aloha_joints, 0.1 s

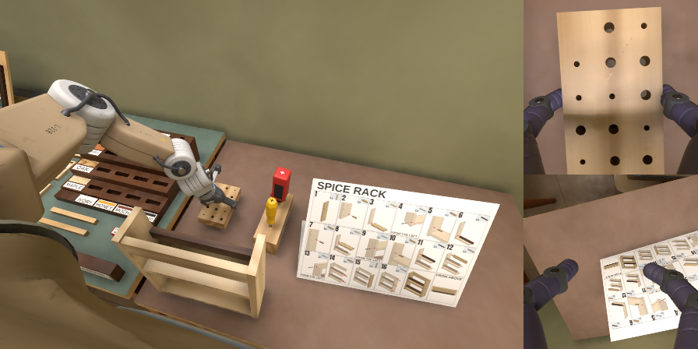R joints 136 37 -119 123 -71 31 82, 325 -260 416, 0 0 -100, 0 100 0, 62, tips 0 -40 146, 0 39 146. L joints 70 47 -123 82 -26 -24 -135, 428 413 57, 37 9 -93, 24 -97 0, 82, tips 0 51 146, 0 -48 146. Torso joints 650. Base. Camera 84 42 738, 57 35 -74, 52 -86 0
[1.220, 0.825, -2.138, 1.435, -0.450, -0.426, -2.350, 0.65, 0.000, 0.051, 0.146, 0.000, -0.048, 0.146, 2.377, 0.638, -2.069, 2.147, -1.247, 0.533, 1.438, 0.49, 0.000, -0.040, 0.146, 0.000, 0.039, 0.146, 0.650, 0.000, 0.000, 0.000]

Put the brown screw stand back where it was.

[1.260, 0.854, -2.130, 1.489, -0.494, -0.438, -2.340, 0.54, 0.000, 0.004, 0.134, 0.000, 0.017, 0.119, 2.377, 0.638, -2.069, 2.147, -1.247, 0.532, 1.438, 0.49, 0.000, -0.040, 0.146, 0.000, 0.040, 0.146, 0.650, 0.000, 0.000, 0.000]
